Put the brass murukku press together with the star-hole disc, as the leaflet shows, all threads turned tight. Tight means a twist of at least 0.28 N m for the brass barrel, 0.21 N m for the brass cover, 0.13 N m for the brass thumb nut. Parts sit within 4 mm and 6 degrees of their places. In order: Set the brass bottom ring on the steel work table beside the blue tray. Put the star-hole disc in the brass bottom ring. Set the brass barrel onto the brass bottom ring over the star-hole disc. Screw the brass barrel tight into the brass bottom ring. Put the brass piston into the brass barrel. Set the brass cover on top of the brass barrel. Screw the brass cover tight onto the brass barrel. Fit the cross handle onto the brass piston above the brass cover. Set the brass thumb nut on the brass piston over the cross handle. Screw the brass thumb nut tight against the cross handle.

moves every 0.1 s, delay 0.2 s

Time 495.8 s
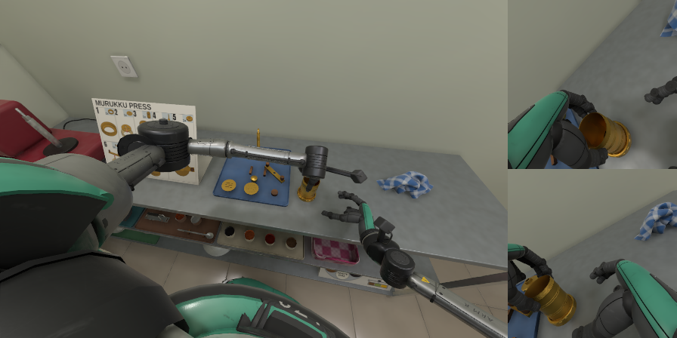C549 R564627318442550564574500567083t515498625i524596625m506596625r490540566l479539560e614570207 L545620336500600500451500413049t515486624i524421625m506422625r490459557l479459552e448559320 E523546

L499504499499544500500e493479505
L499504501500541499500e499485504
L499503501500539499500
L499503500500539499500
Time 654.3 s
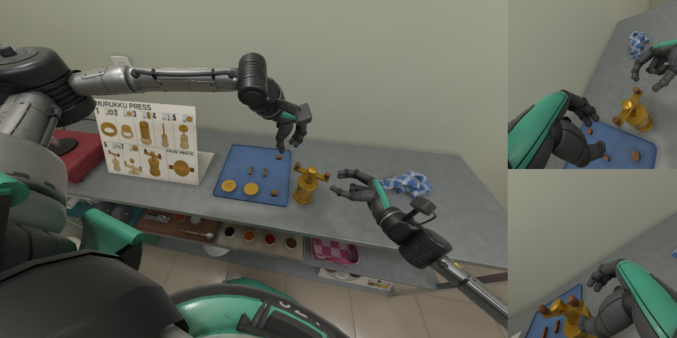C549 R562604323425531558561500579046t515516624i524577625m507577625r490540566l478539560e610574198 L521579337500600500421500438031t515476624i524431625m506431625r490460566l479461559e416528316 E523546

R521500484
R516500488
R508500494
hold
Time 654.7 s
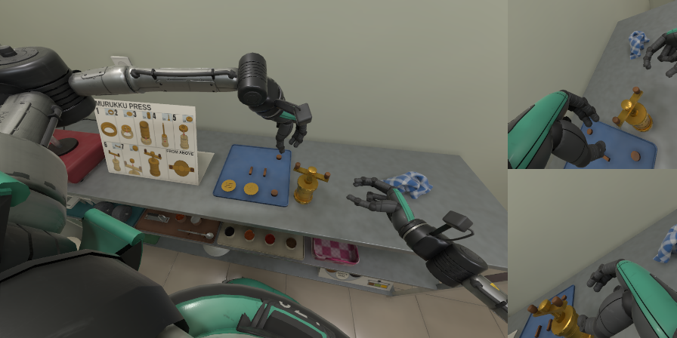C549 R571604315425531558561500579046t515516624i524577625m507577625r490540566l478539560e611570189 L521579337500600500421500438031t515476624i524431625m506431625r490460566l479461559e416528316 E523546

hold
hold
hold
hold
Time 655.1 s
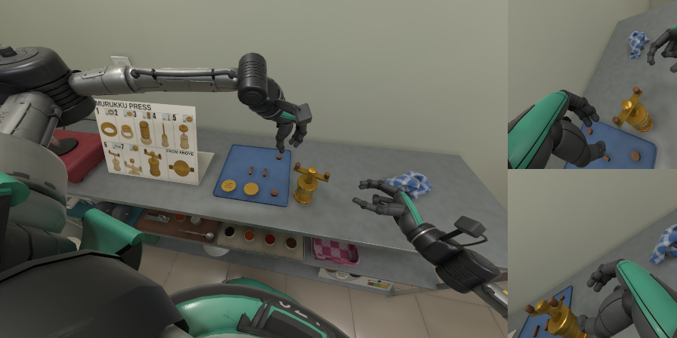C549 R573604314425531558561500579046t515516624i524577625m507577625r490540566l478539560e610569187 L521579337500600500421500438031t515476624i524431625m506431625r490460566l479461559e416528316 E523546

hold
hold
hold
hold
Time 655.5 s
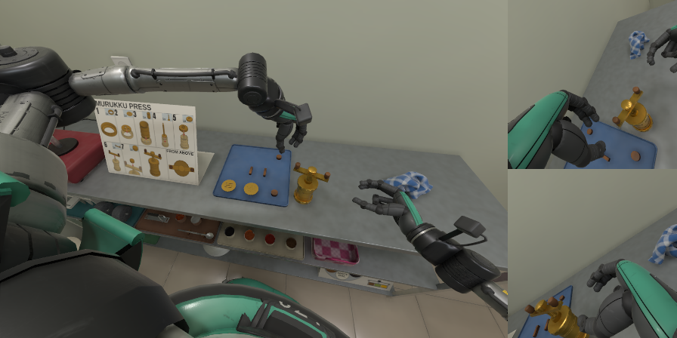C549 R573604314425531558561500579046t515516624i524577625m507577625r490540566l478539560e610569187 L521579337500600500421500438031t515476624i524431625m506431625r490460566l479461559e416528317 E523546

hold
hold
hold
hold
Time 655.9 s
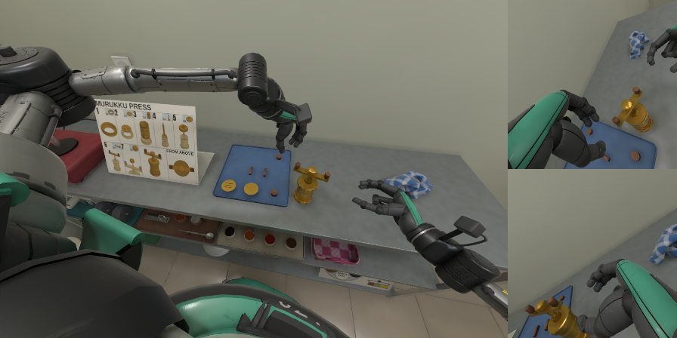C549 R573604314425531558561500579046t515516624i524577625m507577625r490540566l478539560e610569187 L521579337500600500421500438031t515476624i524431625m506431625r490460566l479461559e416528316 E523546

done
